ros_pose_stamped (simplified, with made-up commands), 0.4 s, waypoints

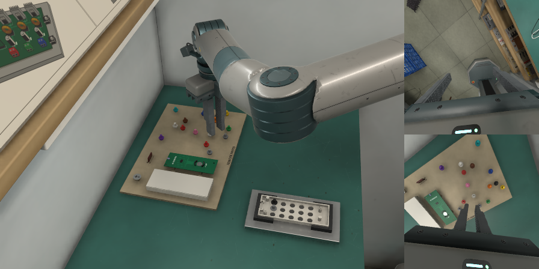R 265 -751 62, -1 1 -100, -97 23 2, 20. L 413 155 324, 0 0 -100, 0 -100 0, 128. Base. Camera 921 -188 785, -55 -52 -65, -65 76 -5
right_pose: {position: {x: 0.2649, y: -0.7508, z: 0.0619}, orientation: {x: 0.621, y: -0.784, z: -0.008, w: 0.002}}
right_gripper: {position: 0.0201}
left_pose: {position: {x: 0.4132, y: 0.1546, z: 0.3241}, orientation: {x: 1.000, y: 0.000, z: -0.001, w: 0.001}}
left_gripper: {position: 0.1280}
base: {forward: 0.0000, left: 0.0000, turn_left: 0.000}

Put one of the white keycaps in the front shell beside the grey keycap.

right_pose: {position: {x: 0.2560, y: -0.7729, z: 0.0514}, orientation: {x: 0.628, y: -0.778, z: -0.003, w: 0.004}}
left_pose: {position: {x: 0.4136, y: 0.1553, z: 0.3238}, orientation: {x: 1.000, y: 0.000, z: -0.001, w: 0.001}}
